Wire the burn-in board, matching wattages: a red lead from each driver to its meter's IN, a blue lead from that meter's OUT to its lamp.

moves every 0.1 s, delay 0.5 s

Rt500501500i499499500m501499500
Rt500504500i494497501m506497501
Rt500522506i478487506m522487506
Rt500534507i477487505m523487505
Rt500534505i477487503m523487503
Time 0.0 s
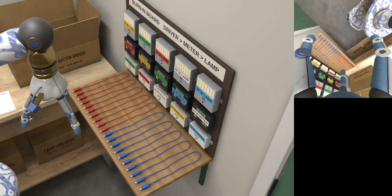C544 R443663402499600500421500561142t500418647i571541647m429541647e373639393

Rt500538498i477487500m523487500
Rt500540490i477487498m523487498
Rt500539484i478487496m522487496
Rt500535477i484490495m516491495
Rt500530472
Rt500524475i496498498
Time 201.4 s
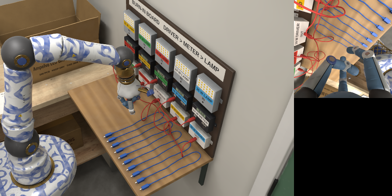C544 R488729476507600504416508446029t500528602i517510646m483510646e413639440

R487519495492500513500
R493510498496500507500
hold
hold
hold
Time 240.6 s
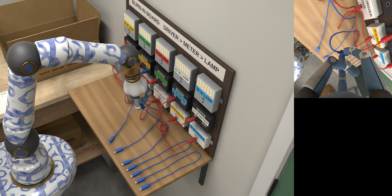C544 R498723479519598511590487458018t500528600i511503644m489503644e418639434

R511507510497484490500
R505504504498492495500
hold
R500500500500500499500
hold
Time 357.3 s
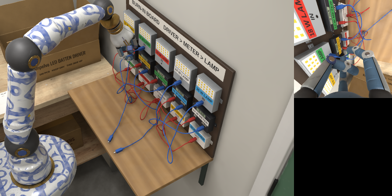C544 R489695518537590524408532521029t500528602i517510647m483510647e416639438

R497516477506551516500
R498516477505551515500
R498516476504552514500
R498516477502552512500
R497516477501553512500
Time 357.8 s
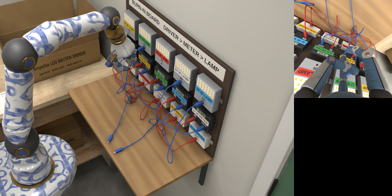C544 R487701506526595518449498586029t500528602i517510647m484510647e415639437

R497516477500553511500
R498516477498553510500
R498517478496552509500
R497518478495553508500
R497517478494553507500
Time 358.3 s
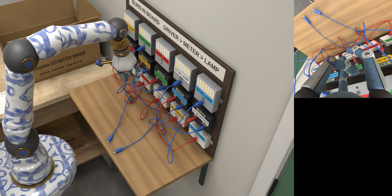C544 R486710493511599508548487587029t500528602i517510647m484510647e416639436

R497517478493553506500
R498518478491553506500
R497518479489553505500e513504500
R497518479488552504500
R497519478487552503500
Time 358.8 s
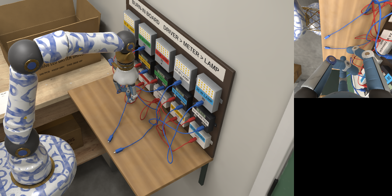C544 R484718482499600500598501520029t500528603i517510647m484510647e419640437

R497519479485552502500
R496519480483551501500
R496520480482550500500
R496520480481550499500
R495520481480550498500
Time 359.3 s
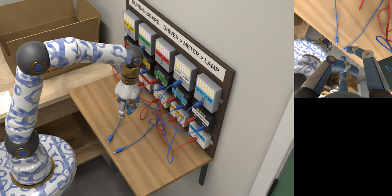C544 R482729469483598492565505425029t500528602i517510647m484510647e425642437

R494521482479548498500
R494522484480544497500
R494520488483535497500
R494516491487525498500
R496509495492513499500
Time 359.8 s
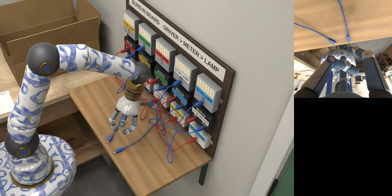C544 R480739458471594484480477405029t500528602i517510647m484510647e431644440

hold
hold
hold
R506510504500498500500
R511520507500497499500
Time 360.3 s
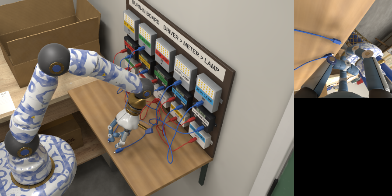C544 R476749450461589478425455451029t500528603i517510647m484510647e436648444

R511523507500497499500
R507518504e513508503
R503512502
R502509501
hold
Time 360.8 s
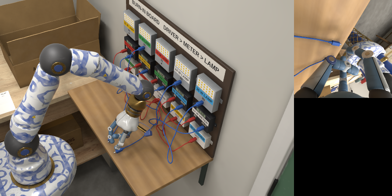C544 R476750450460589477424454455029t500528602i517510647m484510647e438649445

hold
R500500500
hold
Ri494496501m506496500
Ri487492493m513492493
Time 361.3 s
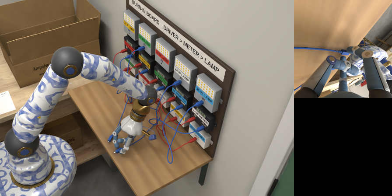C544 R480760453462589476425455452029t500528602i517510647m484510647e444653448

Ri487492493m513492493
Ri486493492m513493492
Ri485497492m515496492
Ri484499492m515498492
Rt500500498
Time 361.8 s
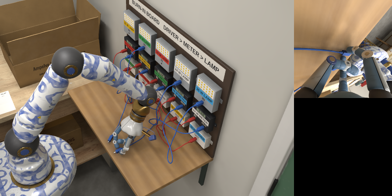C544 R480760453462589476425455452028t500528603i517509647m484510647e444653448

Rt500500497i485500492
hold
hold
hold
R500493500501498500500
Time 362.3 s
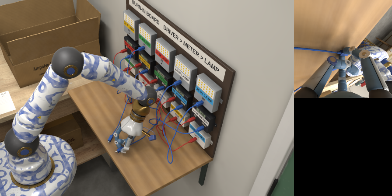C544 R480760453462589476425455452018t500528603i511502644m489503644e444653448

R499484501503495500500
R498472504507489500500
R497462509511481499500
R496452519515470498500
R494445529518462497500
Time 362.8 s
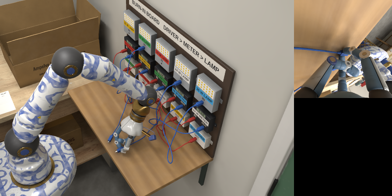C544 R480760453462589476425455452018t500528599i511502644m489502644e444653448

R492445538519458496500
R491448544517457495500
R491454549515456493500
R490459553514455492500
R490463556512455491500
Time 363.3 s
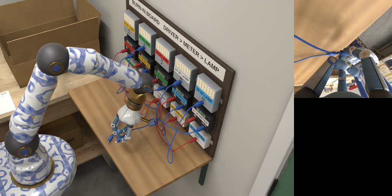C544 R480748456468592479436463432018t500528600i511503644m489502644e433646443

R491465558510455490500
R491469560507455489500
R491472561506455488500
R492475562504455486500
R493478563503456484500
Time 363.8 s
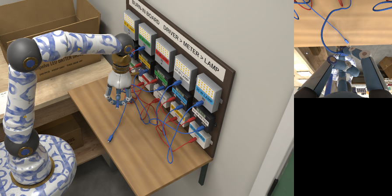C544 R476721478489599492503492400018t500528599i511503644m489502644e417639438

R494481565501456483500
R495484566499456482500
R498489563496457480500
R501493559495458479500
R505499549495463480500
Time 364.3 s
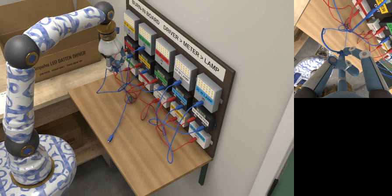C544 R471705509510599506575497434018t500528600i511503644m489502644e415640442

R508504538495469482500e510510517
R509506524495478486500
R509506513497486491500
R505504504499493495500
R502502500
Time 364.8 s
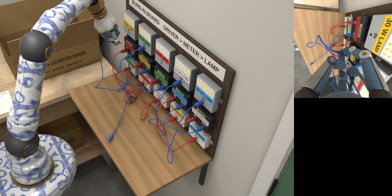C544 R469696542531593519595468505018t500528599i511503644m489502644e421645456

hold
hold
hold
hold
R506500503
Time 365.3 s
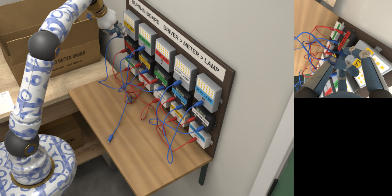C544 R473697557542587527573450546018t500528600i511503644m489502644e424648461

R512500506499499500500
R513501507
R510500506499499500500
R506500506494500496500
R506501506490500493500
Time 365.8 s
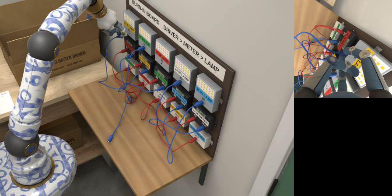C544 R473698557543586528572449547018t500528599i511503644m489502644e424648461

R506502505497500498500
R507501501509500505500
R507500498515500509500
R506501499515500509500
R504501501504500502500
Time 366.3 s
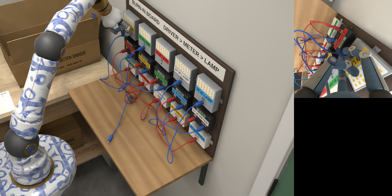C544 R478698560543587525571450550018t500528600i511501643m489501643e427652467

R502501502493500495500
R502501503491500495500
R502502502
hold
hold
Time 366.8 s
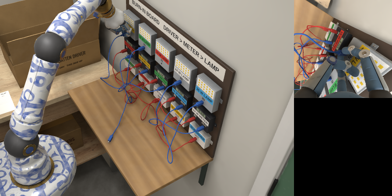C544 R479698560537586535575450543018t500528599i512499642m489498642e428650463

Rt500499499i497502498m502503499
Ri506503499m494504499
Rt500500501i506504499
Ri506504499m494504499
Ri506506502m492507503
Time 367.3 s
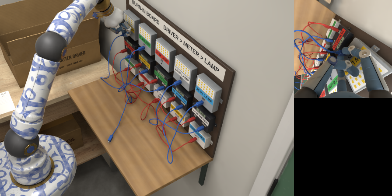C544 R479698561542587528572450548018t500528600i511499642m489499642e428652466

Rt500500502i502506504m497506504
Rt500500502i497504503m502504503
Rt500500501i496502502m505502502
Rt500500498i498501502m509503501
Rm510503501
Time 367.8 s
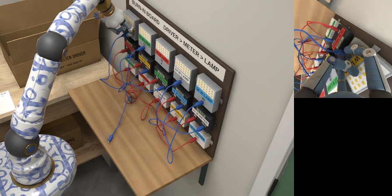C544 R480698561542587528572450548026t500528600i518503641m483503641e428652467

Rm509504501
Rm502505501
Rm496505502
R500500501500500500500t500500501m492504501
R498497499499499501500m492502499
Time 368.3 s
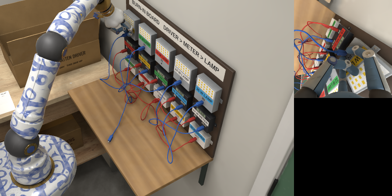C544 R479698561542587528572450548026t500528600i517509645m486508645e428652466

R495492496496497502500t500500502m491500499
R492488493491488500500t500500502m492499499
R491486493487475494500m499500500
R491486493483462489500m504500501
R491489492479453485500
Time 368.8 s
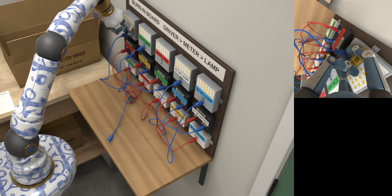C544 R479698561542587528572450548027t500528600i517509646m486509646e428652466

R492493492476448483500m504500501
R493496494476447483500
R495497496476447483500e504497491
R498499498475447482500i500501501e507500493
R501500499474447482500
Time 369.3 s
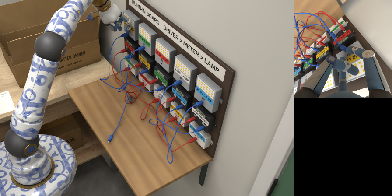C544 R475692558539588526548457576031t500528602i517509646m480510646e428651465

R501501501474448482500
R502502502474448481500
R503505503474447481500
R504508504475449482500
R505511505476453483500
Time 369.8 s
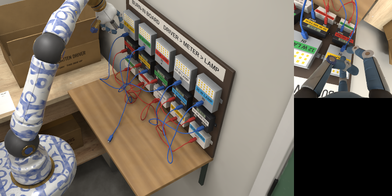C544 R473690555542587527453495588029t500528602i517509646m483510647e428649460

R505514505479460485500
R505515505484469488500
R504511503490480492500
R501505501
R500501500499498499500
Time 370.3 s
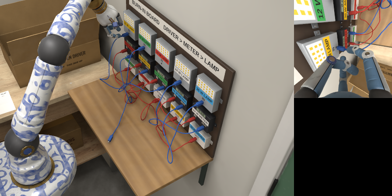C544 R474693557544585529412547498029t500528602i517510647m484510647e432650459

hold
hold
Ri489493496m511493496
Ri486492493m514492493
Ri486492492m514492492
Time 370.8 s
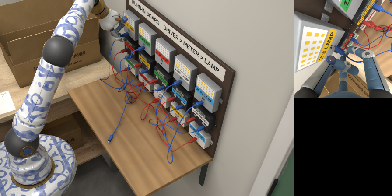C544 R476698558546584529429554455029t500528602i517510647m484510647e435652460

Ri487493491m513493491
Ri486494491m514494491
Ri486496491
Rt500500498i486497492
Rt500500497
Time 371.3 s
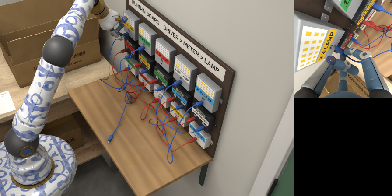C544 R476698558546584529429554455017t500528602i510505644m491505644e435652460

hold
hold
hold
R503499501
R505499502
R508499503
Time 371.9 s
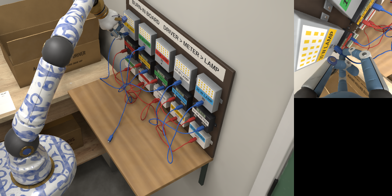C544 R475698558546584529429554455015t500528600i509502642m491503643e435652460

R510500504
R512501504
R512501505500500500500i489494493m511493493
R510502504t500499499i489494493m511492493
R507503502
R506503502
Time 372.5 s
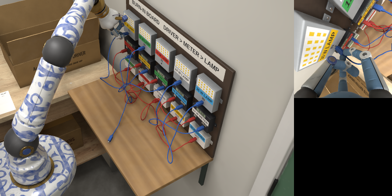C544 R476697559546584529429554455016t500528600i509505642m491505643e435652460

R504501501t500500501m512492493
Ri489494494
hold
Rt500501502i504502499m497501499
Ri506504499m494504499
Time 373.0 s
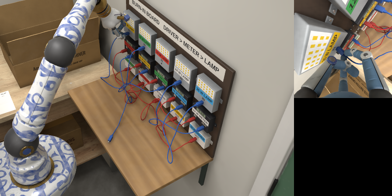C544 R477697560545584529429554454018t500527599i509507642m491508643e436654462

Ri507503499m493503499
Rt500500499i507503499m493502499
Rt500499498i507503500m492501499
Ri503501502m497501501
Ri499498502m502498502
Ri496496502m506497502
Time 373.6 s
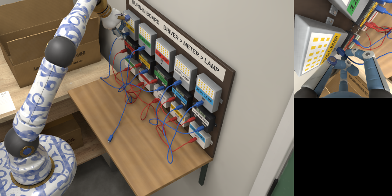C544 R478697560546584529429554455025t500528601i512510641m487511642e436654462

Rt500501501i497497502m505497502
Ri499498502m501499502
Rt500501502i501500503m499500503
Rt500500502m499500502
Rt500500502i500500501
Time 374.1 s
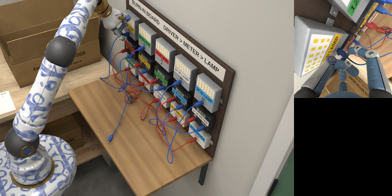C544 R479698560546584529429554455032t500527599i518512643m480512643e436654462

R499498499
R496492497
R493486494501501500500
R491485485503506503500e495491487
R490488476505514507500
R492496469509525511500
R494505467512534515500
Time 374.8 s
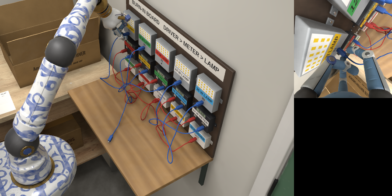C544 R478697560546584529429554455029t500528603i517510647m483510647e436654462

R496511467513542517500
R498513468513546518500
R499514469513549518500
R499514469513550517500
R499515469511551515500
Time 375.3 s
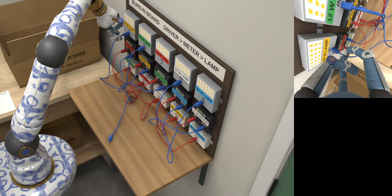C544 R474692549544586527415549480029t500528603i517509647m483510647e432648454

R500516469510551513500
R500517469509552512500
R500517469508552511500
R499517470507552510500
R499518471505553508500
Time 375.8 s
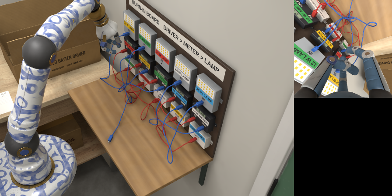C544 R473700532534593515424517563029t500528603i517509647m483510647e425643446

R500518470504554507500
R500518471503553505500
R500519470502553503500
R500519471501554502500
R500519471500554501500
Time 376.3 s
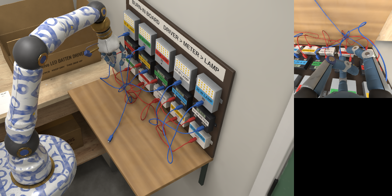C544 R473709516523597502505496600029t500528603i517509647m483510647e420641443

R500519471499554500500
R499520471497553498500
R499520472496554497500e507502499
R499521472495553495500
R499521472494553494500
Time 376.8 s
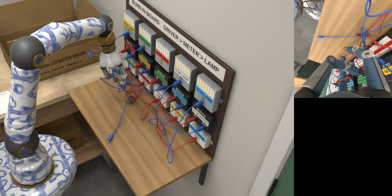C544 R472719500512599489586495552029t500528603i517509647m483510647e419641442

R498522473492553492500
R498522474491552491500
R498523474490552489500
R497523474489551488500
R496525476488549487500
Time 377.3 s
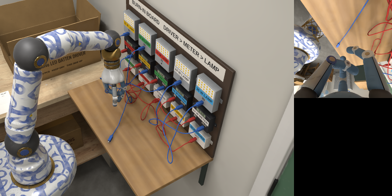C544 R472729485501597476591489460029t500528603i517509647m483510647e421641441

R495525478488545487500
R494522484490536489500
R494517489493526492500
R496509495496514495500
R498503498498505498500
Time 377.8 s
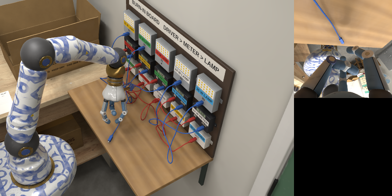C544 R470741471490593464520466408029t500528603i517509647m483510647e425643444

hold
hold
R503510507
R504520512500499500500
R504522512
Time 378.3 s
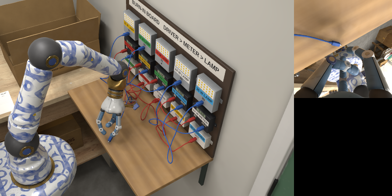C544 R468750464485589458470455416029t500528603i517509647m483510647e429645448

R502517507e513508506
R501512504
R501509502
hold
R500501500
